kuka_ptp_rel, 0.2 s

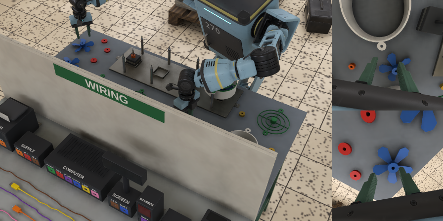R joints 97 66 -79 60 -94 87 -73, 506 -605 84, -1 1 -100, 92 -39 -1, 48. L joints 131 31 -125 92 -72 68 -36, 527 203 113, -1 4 -100, -100 -4 1, 43. Torso joints 457. Base. Camera 1425 1036 1445, -47 -50 -73, -74 67 1

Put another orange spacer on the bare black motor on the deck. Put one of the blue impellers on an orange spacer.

R: PTP_REL {A1 -0.02, A2 -2.05, A3 0.20, A4 -6.06, A5 0.26, A6 -0.50, A7 -3.40}
L: PTP_REL {A1 -3.80, A2 0.68, A3 0.95, A4 -9.29, A5 0.91, A6 0.61, A7 -11.15}
